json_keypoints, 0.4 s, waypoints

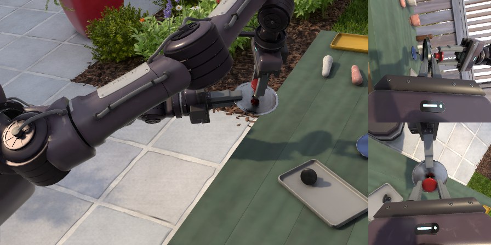R 606 -379 986, 10 28 -95, 83 50 24, 37. L 591 -329 949, 47 -88 2, -21 -9 97, 8. Camera -381 -838 1662, 67 47 -57, 49 -86 -13
{"right": {"points": [593.8, -412.9, 1100.5, 582.5, -393.1, 979.3, 630.0, -364.8, 992.9]}, "left": {"points": [534.5, -222.6, 946.9, 587.6, -330.0, 962.3, 593.5, -327.4, 935.5]}}

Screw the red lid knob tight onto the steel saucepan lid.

{"right": {"points": [593.7, -413.5, 1100.7, 575.3, -396.1, 978.0, 636.9, -363.0, 994.5]}, "left": {"points": [534.1, -222.1, 946.8, 587.5, -329.4, 959.0, 591.8, -327.5, 939.5]}}
